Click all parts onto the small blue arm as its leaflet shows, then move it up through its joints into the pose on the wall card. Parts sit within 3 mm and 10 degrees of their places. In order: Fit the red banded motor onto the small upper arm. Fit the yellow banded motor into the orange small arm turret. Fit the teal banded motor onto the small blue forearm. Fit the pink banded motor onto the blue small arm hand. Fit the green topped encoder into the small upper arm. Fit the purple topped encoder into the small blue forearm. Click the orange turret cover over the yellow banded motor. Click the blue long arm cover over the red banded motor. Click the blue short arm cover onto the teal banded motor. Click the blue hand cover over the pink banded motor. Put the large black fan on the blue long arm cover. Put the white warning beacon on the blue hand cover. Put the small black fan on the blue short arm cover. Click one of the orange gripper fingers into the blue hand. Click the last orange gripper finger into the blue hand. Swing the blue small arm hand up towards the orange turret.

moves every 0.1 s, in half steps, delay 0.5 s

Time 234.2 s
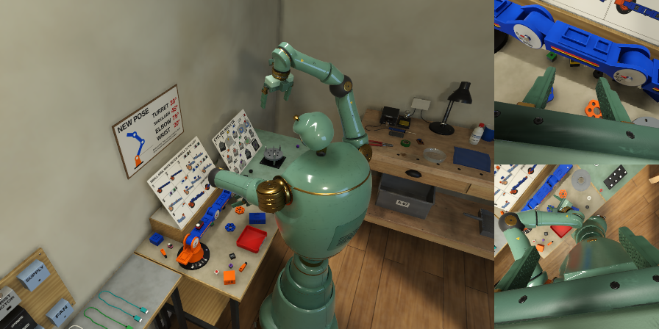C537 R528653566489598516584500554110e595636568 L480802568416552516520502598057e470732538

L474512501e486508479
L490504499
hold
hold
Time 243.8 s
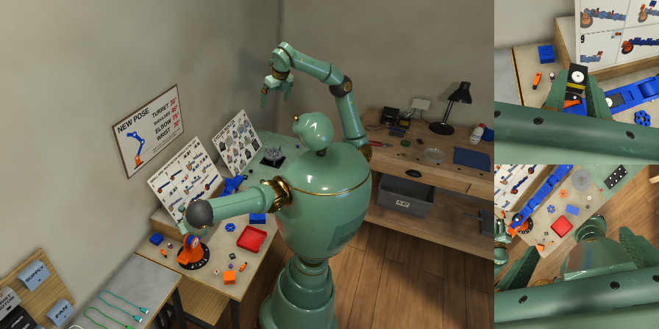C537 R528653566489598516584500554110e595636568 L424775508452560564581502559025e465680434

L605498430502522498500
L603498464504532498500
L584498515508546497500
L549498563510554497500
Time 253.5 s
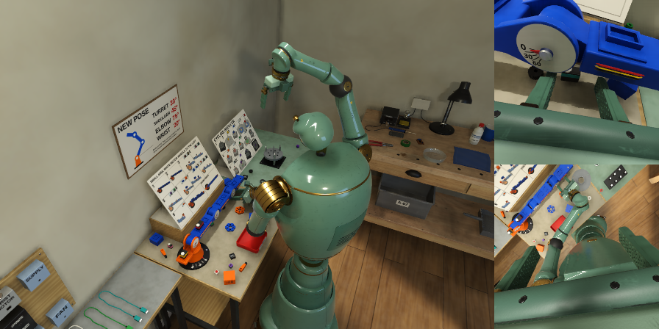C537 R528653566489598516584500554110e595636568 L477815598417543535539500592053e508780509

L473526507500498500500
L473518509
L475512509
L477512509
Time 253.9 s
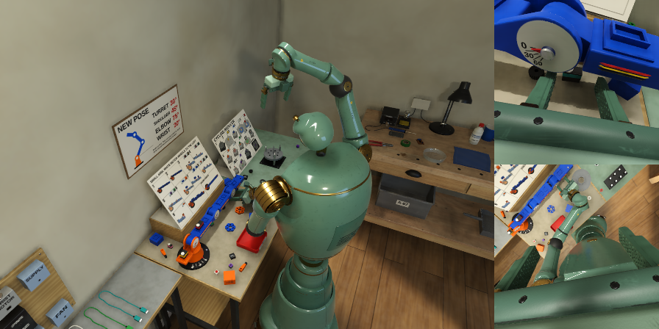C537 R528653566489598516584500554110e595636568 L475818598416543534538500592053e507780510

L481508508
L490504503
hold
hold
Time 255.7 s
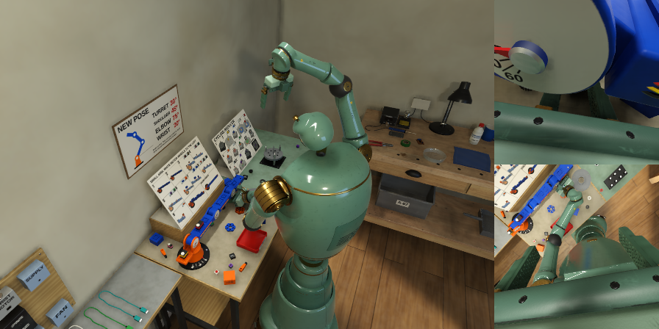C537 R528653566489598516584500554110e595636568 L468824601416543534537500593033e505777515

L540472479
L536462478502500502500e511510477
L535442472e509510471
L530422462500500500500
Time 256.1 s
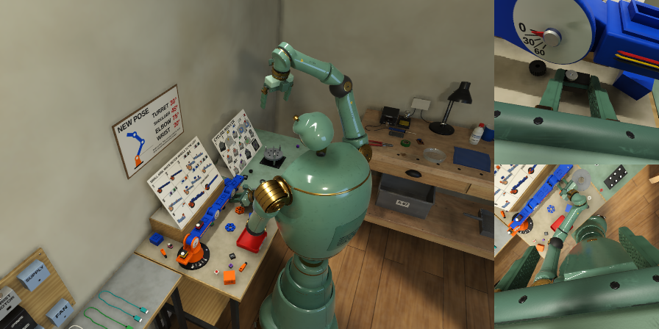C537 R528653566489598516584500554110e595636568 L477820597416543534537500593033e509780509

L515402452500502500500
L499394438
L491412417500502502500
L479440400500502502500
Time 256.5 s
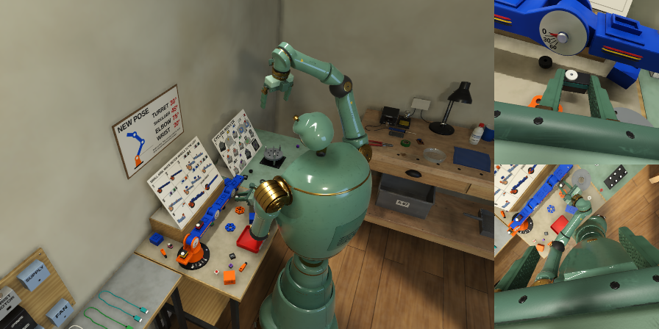C537 R528653566489598516584500554110e595636568 L485811592416542535538500592033e512783504

L456470396500502502500
L433490419498502502500
L411500474498502502500
L401502519500502500500
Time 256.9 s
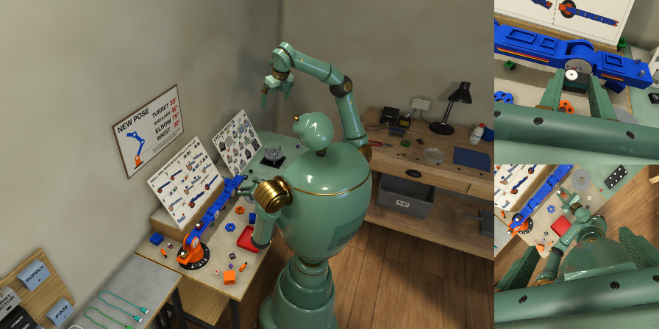C537 R528653566489598516584500554110e595636568 L487791579417543537540500591033e512785491

L419500531500502500500e437482515
L448498522
L475498509
hold
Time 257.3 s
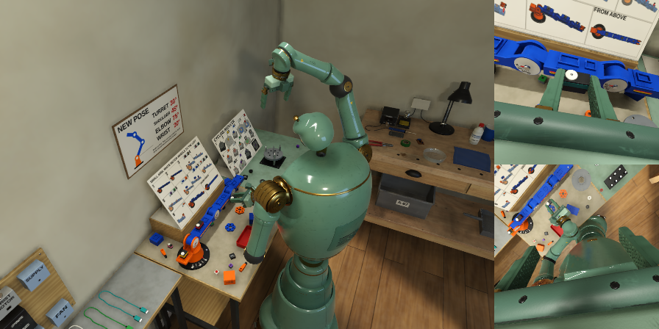C537 R528653566489598516584500554110e595636568 L473787563418542539543500590033e501783475

hold
hold
hold
L500510500498502498500
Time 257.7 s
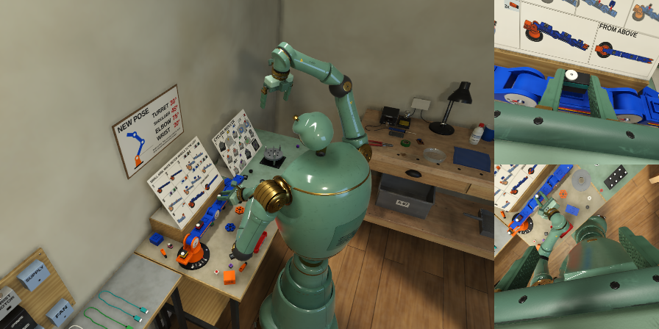C537 R528653566489598516584500554110e595636568 L461787568418542539543500590033e492780478

L502520500
L502520500498502498500
L502514502
L500510502
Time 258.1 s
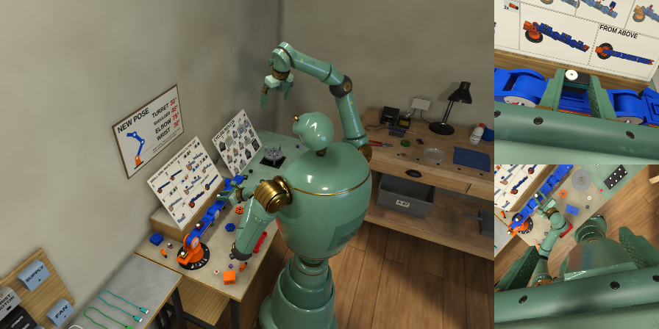C537 R528653566489598516584500554110e595636568 L461787568418542539543500590033e492780478

L498508502
L498506500
L500506500
L502508498
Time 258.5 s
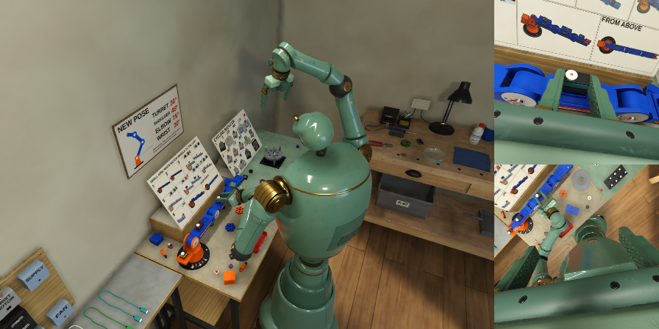C537 R528653566489598516584500554110e595636568 L461791568419544540545501589033e491780477

L502512498
hold
L500512500
L500510500
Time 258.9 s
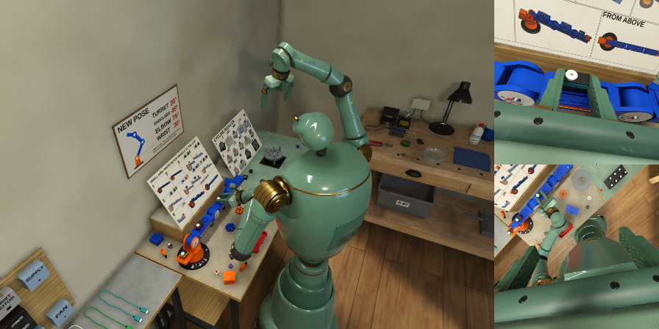C537 R528653566489598516584500554110e595636568 L461792569419543540545501589033e491780477

L500506500
hold
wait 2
L500506500498500498516
hold
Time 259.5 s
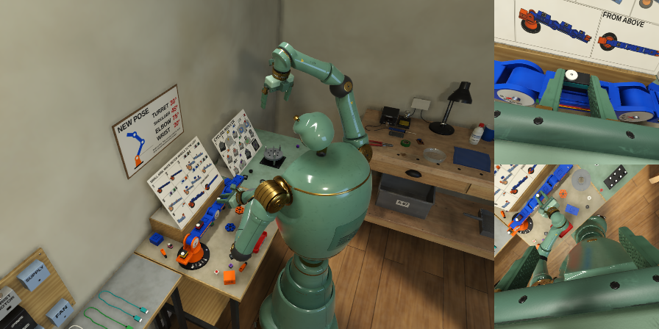C537 R528653566489598516584500554110e595636568 L461792569419542540545501589033e491780477

hold
hold
hold
hold
L500490498
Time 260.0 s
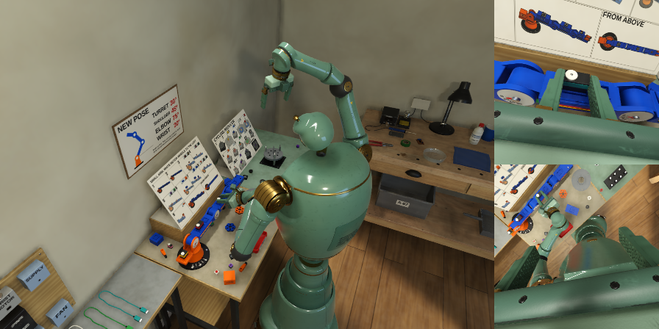C537 R528653566489598516584500554110e595636568 L461793569419543540545501589049e491780477

L500472498
L493458493
L482452482502498498500
L459454474507496487500
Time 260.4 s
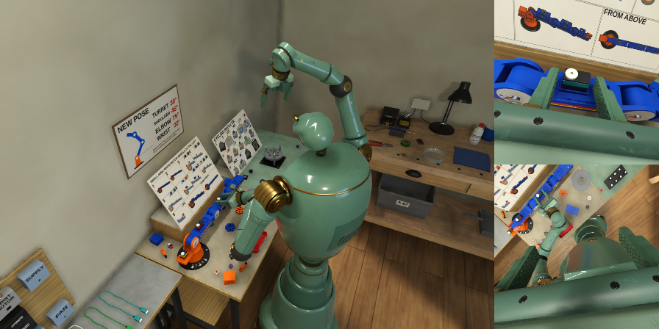C537 R528653566489598516584500554110e595636568 L461793569419543540545501589049e491780477

L429458476515490472500
L408464470522486459500
L401474457523484455500
L407484438521482455500
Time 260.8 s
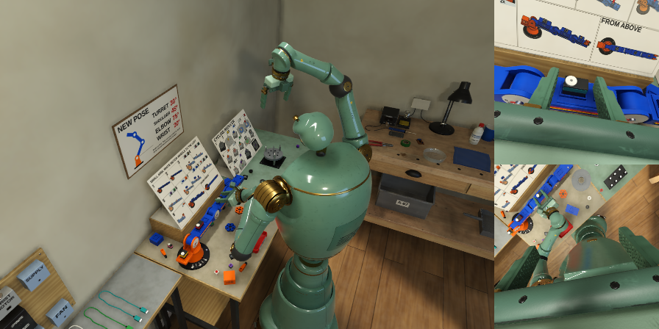C537 R528653566489598516584500554110e595636568 L460787567419544540545501589049e491780476

L418492419519480458500
L435496401519476456500
L453500388517474454500
L457504388515472452500
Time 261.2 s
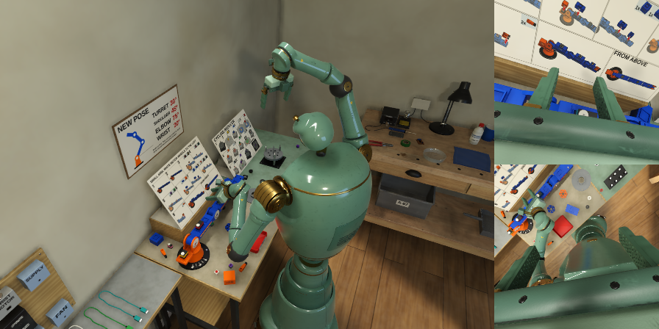C537 R528653566489598516584500554110e595636568 L443778561428557540535480591049e485777473

L446506395513468450500e482478468
L429506405508464449500e462468482
L416506417506464449500e441454491
L415522439504462449500e434450503
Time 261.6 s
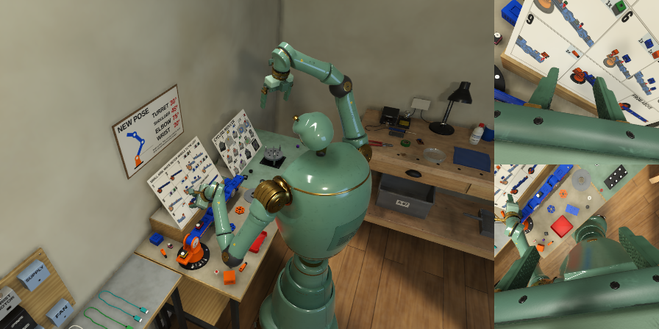C537 R528653566489598516584500554110e595636568 L427777542443572540510458590049e483773461

L424550470503462451500e439460527
L443580494499462454500e453476546
L470606501495460454500e470492554
L488616501491460457500e480500559
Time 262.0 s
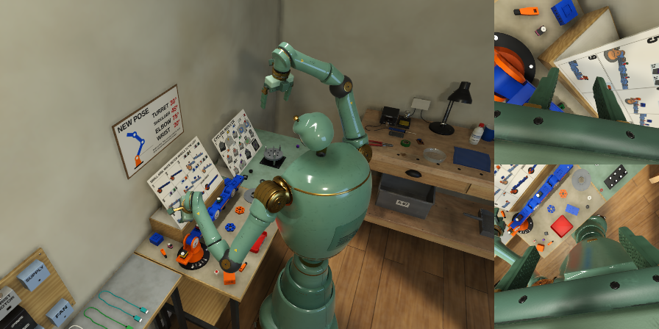C537 R528653566489598516584500554110e595636568 L414777521464586536472453584049e475766456

L496616500489462459500
L498598502488468467500
L500572502489476477500
L500544500493486489500
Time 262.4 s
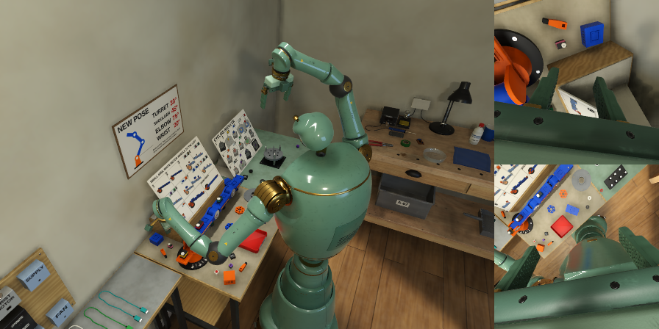C537 R528653566489598516584500554110e595636568 L399791515488594531435469569049e465760464

L502520500496494496500
hold
hold
hold
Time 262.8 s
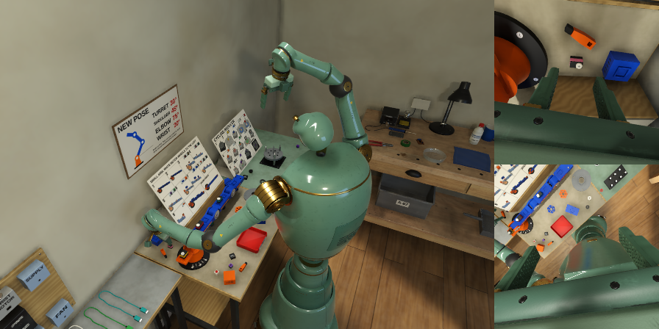C537 R528653566489598516584500554110e595636568 L398813515509596525414495550049e460758477

hold
L504510516500500500493
L508520531
L507526527500498500500
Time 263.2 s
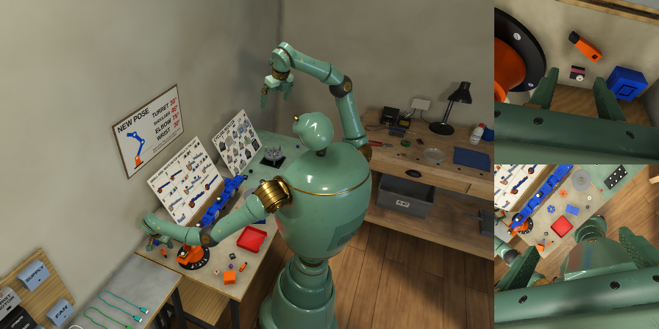C537 R528653566489598516584500554110e595636568 L398817515512597523411500546049e460757478

L506528515
L505528508
L503524506500500502500
L502514504
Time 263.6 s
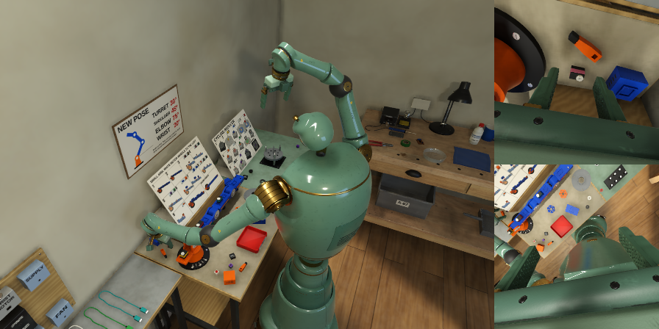C537 R528653566489598516584500554110e595636568 L399819517512597523411500546042e460758481

hold
hold
hold
L500500500500500500460
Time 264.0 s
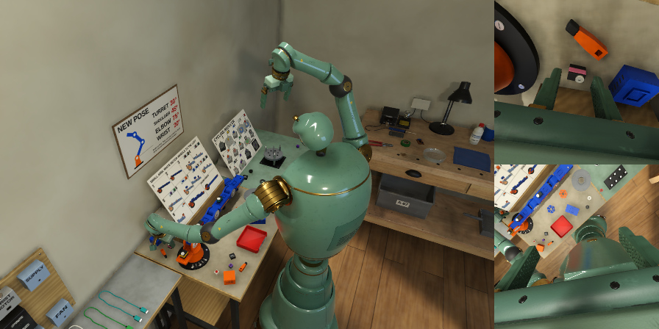C537 R528653566489598516584500554110e595636568 L400825521512597523411500546042e460758484

L500500500500500500460
L500498500500500500467
hold
hold
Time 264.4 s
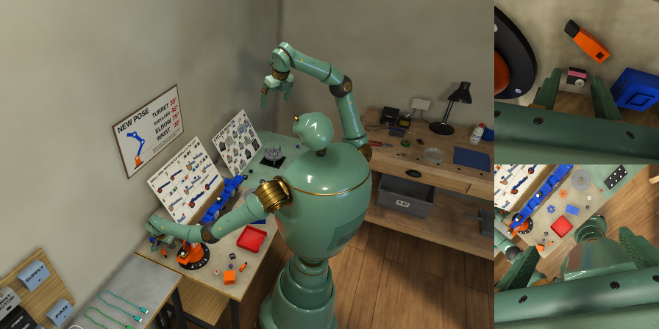C537 R528653566489598516584500554110e595636568 L400826521511597523411500546042e461758484

hold
L502490500
L502472500
L502452500
L506438497
L512420497498490498500
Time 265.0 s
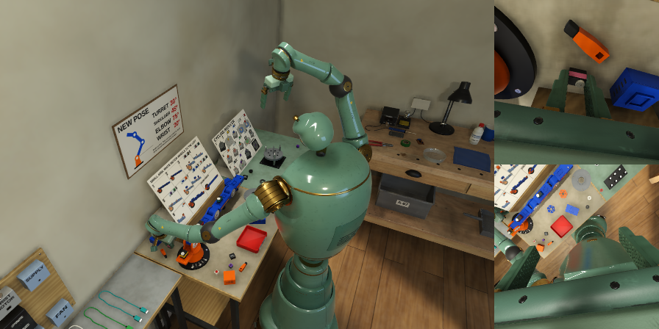C537 R528653566489598516584500554110e595636568 L400826521511597523411500546023e460758484

L516398496496476498500
L521384494496468498500
L527378489496464496500
L541386485496462496500
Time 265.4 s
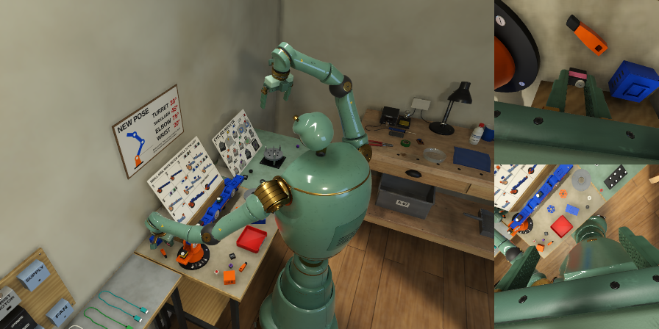C537 R528653566489598516584500554110e595636568 L401819521511597523411499545023e461759480

L560402479496462496500e495462418
L585432490498464496500e505468421
L605468519498464496500e510480443
L604492551498462498500e502486478
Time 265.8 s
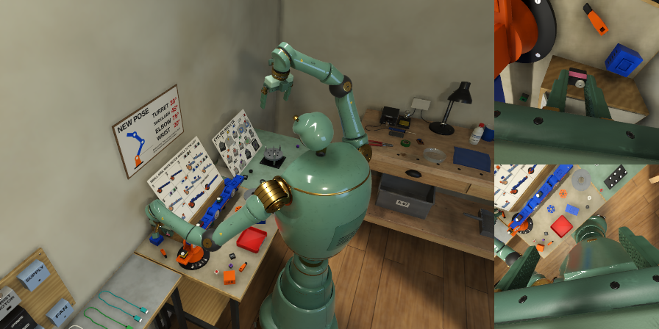C537 R528653566489598516584500554110e595636568 L404797520506597522404500528023e461757470

L590500583498462498500e484488518
L576498600500462498500e472490551
L568498607500462500500e470498576
L566498609502464502500e476508593
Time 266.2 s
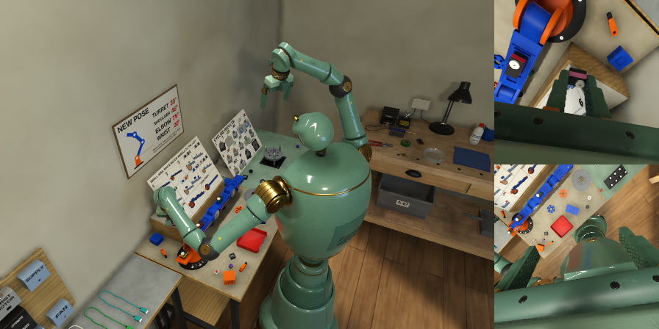C537 R528653566489598516584500554110e595636568 L418778518500598520400500501023e462751454

L567496611504464502500e485512604
L567496611504462502500e494512613
L565498612502462502500e503508618
L565502612502462504500e513506621
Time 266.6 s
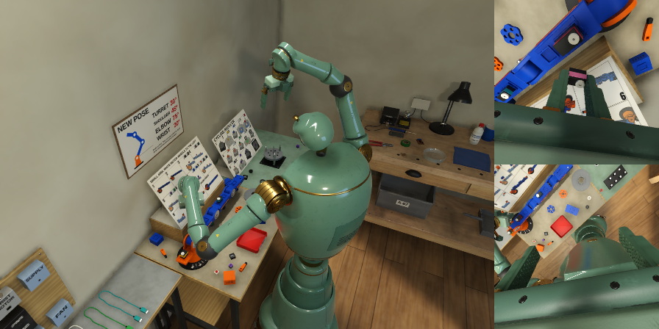C537 R528653566489598516584500554110e595636568 L437778536495598517404500472023e457749464

L565504612504462504500e525506620
L567510611506462503500e539508614
L565518610507462505500e551508611
L562524606507464505500e562510604
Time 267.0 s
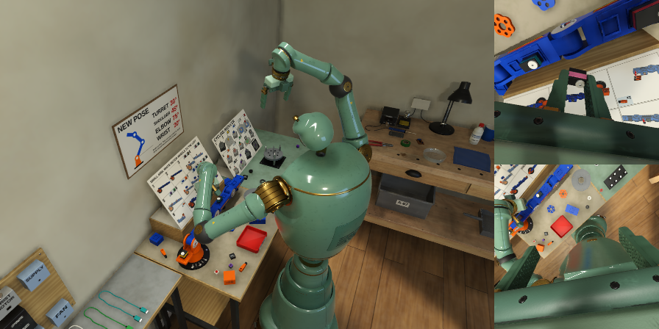C537 R528653566489598516584500554110e595636568 L451778559489598515415499447023e455751487

L561528600506466503500
L552526585506472503500
L537518562506478503500
L522510538506486503500
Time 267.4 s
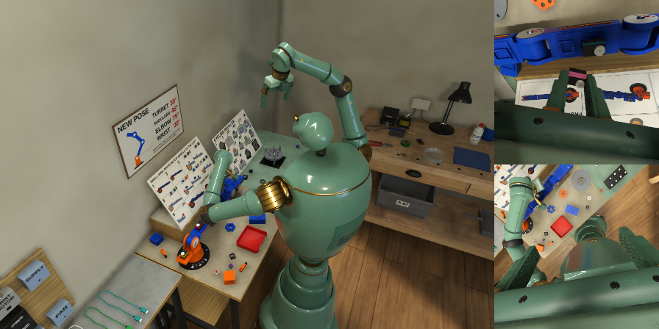C537 R528653566489598516584500554110e595636568 L465781583483598513434498425023e463752512

L510504517
L502500504
hold
hold
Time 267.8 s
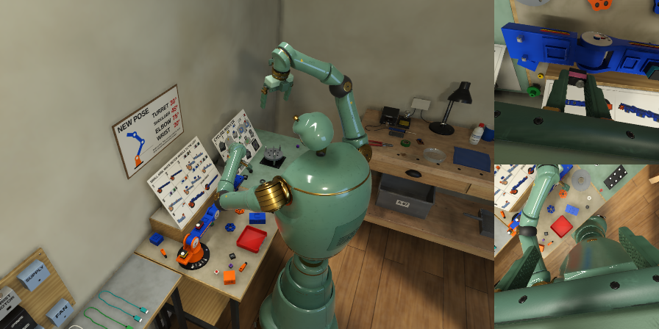C537 R528653566489598516584500554110e595636568 L477787602478597510453499412023e476753529

L508508501498500496500
L514516500497498494500
L512516499
L504512500500500498500
